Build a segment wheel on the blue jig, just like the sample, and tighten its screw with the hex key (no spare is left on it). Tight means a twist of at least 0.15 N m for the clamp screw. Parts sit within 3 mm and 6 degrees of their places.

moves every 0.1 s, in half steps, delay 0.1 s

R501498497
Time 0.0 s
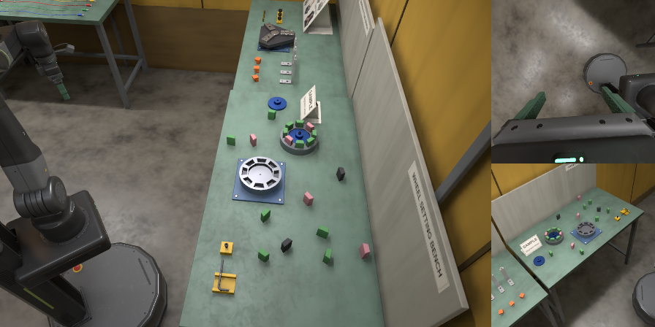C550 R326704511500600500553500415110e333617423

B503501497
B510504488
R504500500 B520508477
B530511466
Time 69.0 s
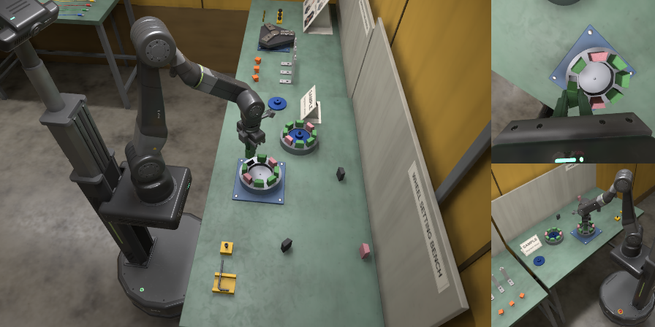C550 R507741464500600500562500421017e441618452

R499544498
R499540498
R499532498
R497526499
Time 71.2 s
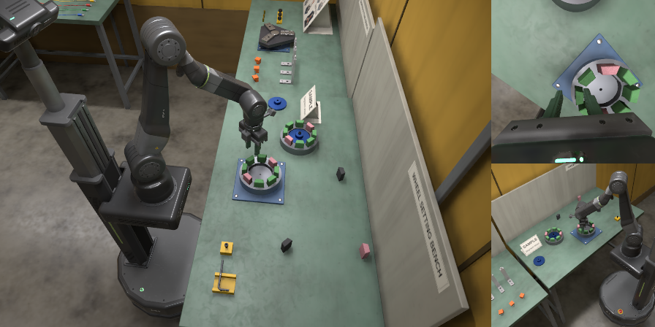C550 R509746470500600500566500425040e447620457

R540516625500476500500
R540518625500478500500
R540518625503478501500
R538516624503478501500
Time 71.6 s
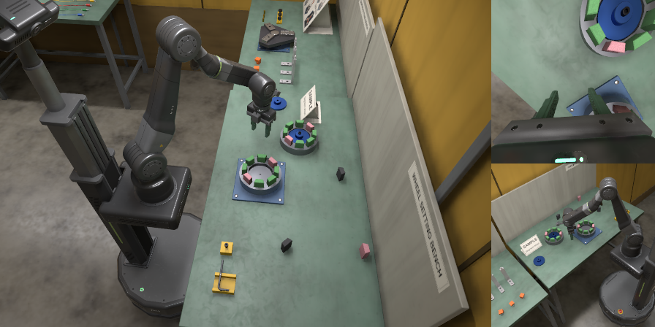C550 R519747500500600499580499440058e455627472

R538516624502478499500
R540518623502478499500
R540518623502478499500
R540516623502478499500
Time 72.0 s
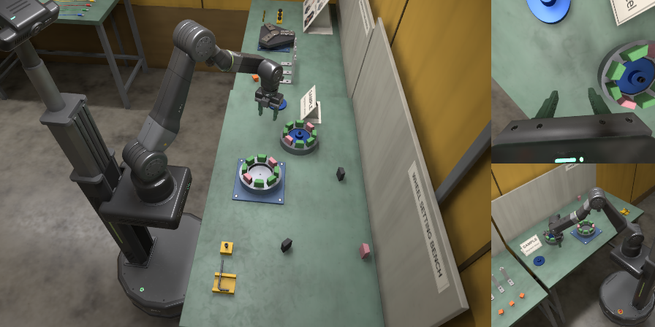C550 R528751527499600500589500454058e463639488

R540516623502478499500
R538518619502476499500
R537520613502476499500
R529522592502480499500
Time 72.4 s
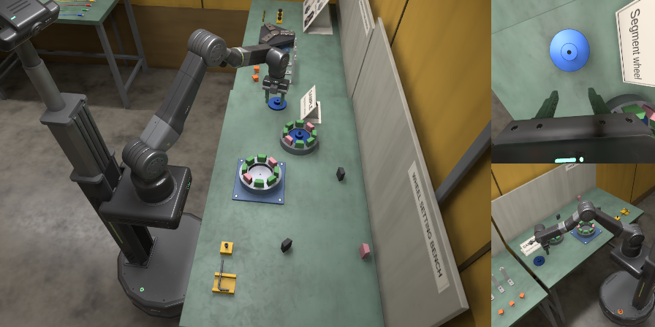C550 R537755554499600499595500470058e470655504

R520520559502490499500
R509512529502496499500
R502504508
hold
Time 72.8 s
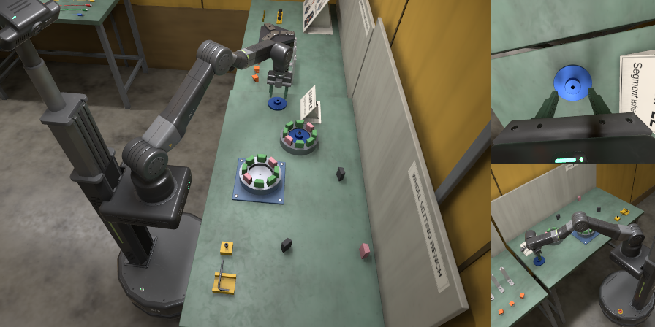C550 R541759568499600500598500479058e474670513

hold
R499498498
R499508498
R498522501
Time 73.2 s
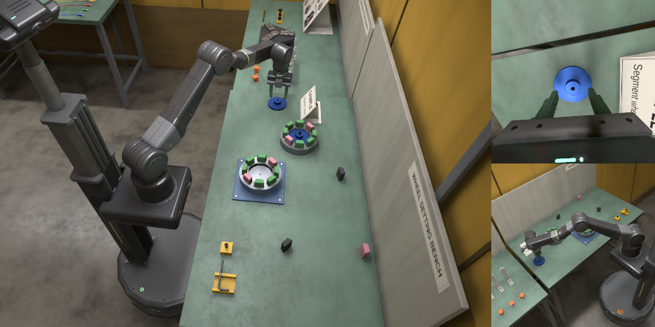C550 R542760569500600500598500479058e474670513

R498534501
R497536499
R497528499
R497512499
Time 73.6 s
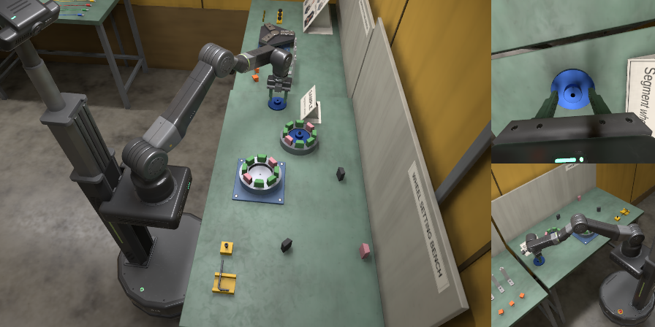C550 R542767569500600500598500479058e475673514

hold
hold
R499496498499500498460
R499498498499500498460
R497498499502500499460
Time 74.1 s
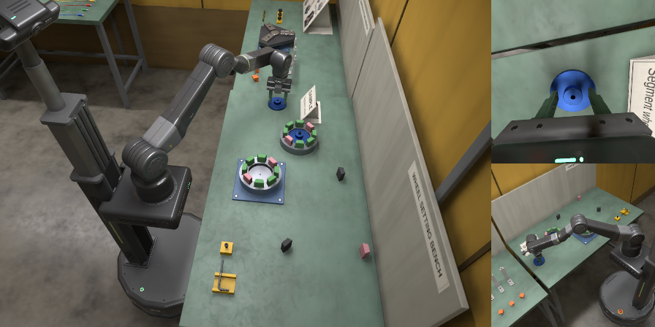C550 R542768569500600500598500479058e475674514

hold
R498496496500500500460
R499498498500500500490
R499498498500500500490
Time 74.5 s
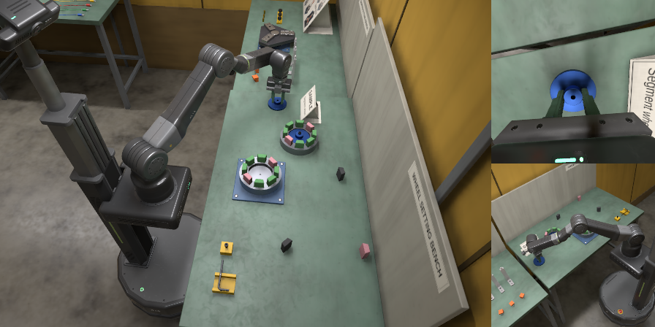C550 R542768569500600500598500479033e475673514

R499498498500500500490
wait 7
R496496497
hold
hold
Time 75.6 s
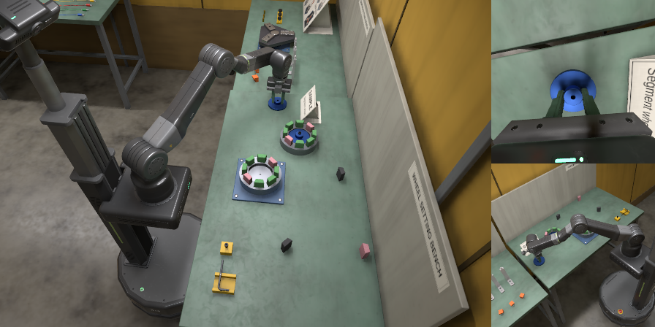C550 R542768569500600500598500479033e475673514

hold
R496480497500498500500
R496460491500494500500
R492434470500488500500
R486420443500482500500
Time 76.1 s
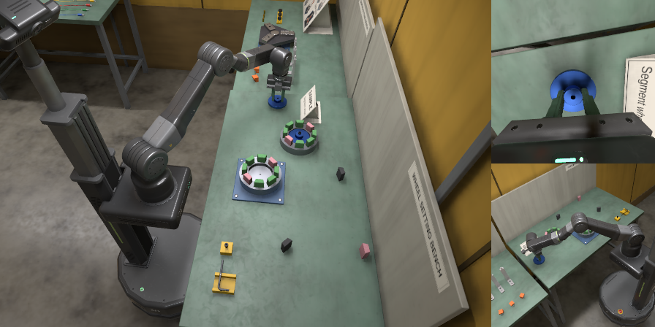C550 R541763568500600500598500483033e475671513

R480426412500478500500
R475448388500478500500
R473468375500478500500
R472478374498480501500
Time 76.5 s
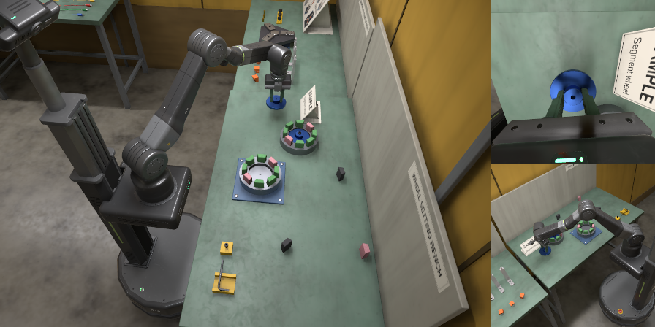C550 R537750548500600501600500498033e470652501

R472484374498480501500
R472484374498480501500
R471482372500482500500
R471482372500482500500
